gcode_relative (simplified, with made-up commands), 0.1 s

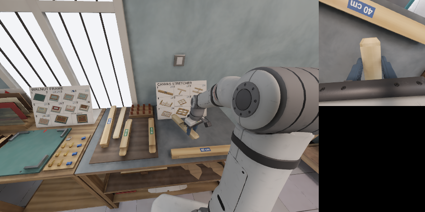R 477 48 91, -1 0 -100, -65 76 1, 39. Base. Camera 9 166 618, 79 15 -60, 18 -98 0

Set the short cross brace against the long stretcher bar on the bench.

G91 G1 X-0.2 Y-13.8 Z0.7 A-0.3 B-0.1 C-5.6 S29.7
